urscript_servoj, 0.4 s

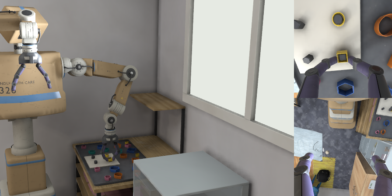R joints 145 -16 -98 72 -84 57 88, 284 25 513, 0 0 -100, 0 100 0, 126, tips 0 -74 146, 0 74 147. L joints 9 86 -85 119 -16 -32 0, 66 451 33, -1 0 -100, 15 99 0, 18, tips 0 17 145, 0 -18 146. Torso joints 591. Base. Camera 1780 -155 781, -88 43 -21, 43 90 1
servoj([2.5329, -0.2845, -1.7137, 1.2599, -1.4690, 0.9993, 1.5284]) # right
rq_move(0) # right
set_thumb([0.000, -0.074, 0.146]) # right
set_index([0.000, 0.074, 0.147]) # right
servoj([0.1487, 1.5007, -1.4842, 2.0726, -0.2819, -0.5569, -0.0039]) # left
rq_move(218) # left
set_thumb([0.000, 0.017, 0.145]) # left
set_index([0.000, -0.018, 0.146]) # left
set_torso([0.591])
set_base([0.000, 0.000, 0.0000])

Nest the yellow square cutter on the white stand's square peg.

servoj([0.1456, 1.4884, -1.4854, 2.0580, -0.2753, -0.5565, -0.0081]) # left
rq_move(248) # left
set_thumb([0.000, 0.010, 0.143]) # left
set_index([0.000, -0.006, 0.142]) # left
set_base([0.000, 0.000, -0.0002])
